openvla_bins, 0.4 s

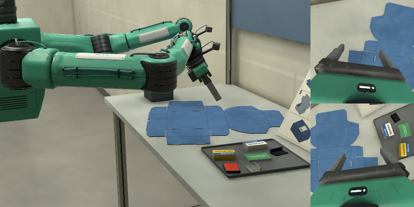R 210 -40 1751, 54 80 27, 6 29 -96, 110. L 222 -156 2170, 48 85 22, -5 27 -96, 110. Base. Camera 602, -3 -96 -27

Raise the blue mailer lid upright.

121 131 125 125 140 143 255 128 128 128 128 128 128 255 128 128 128
